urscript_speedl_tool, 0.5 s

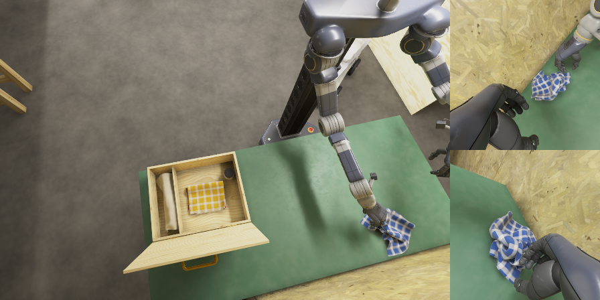R 656 1131 158, 11 99 -8, 81 -14 -58, 22, tips 14 28 125, 21 65 125, 4 66 125, -12 66 122, -27 68 109. L 847 937 327, 0 100 0, 10 0 99, 46, tips 15 -16 124, 21 -77 125, 4 -77 125, -13 -78 122, -28 -80 109. Base. Camera 2060, 0 92 39, 100 0 0

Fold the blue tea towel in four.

speedl(in_tool([-0.002, -0.011, 0.054, 0.06, 0.00, 0.00]), a=5) # right
rq_move(194) # right
set_thumb([0.000, 0.000, 0.000]) # right
set_index([0.000, 0.000, 0.000]) # right
set_middle([0.000, 0.000, 0.000]) # right
set_ring([0.000, 0.000, 0.000]) # right
set_little([0.000, 0.000, 0.000]) # right
speedl(in_tool([0.000, 0.000, 0.000, 0.00, 0.00, 0.00]), a=5) # left
rq_move(132) # left
set_thumb([0.000, 0.000, 0.000]) # left
set_index([0.000, 0.000, 0.000]) # left
set_middle([0.000, 0.000, 0.000]) # left
set_ring([0.000, 0.000, 0.000]) # left
set_little([0.000, 0.000, 0.000]) # left
set_base([0.000, 0.000, 0.000])
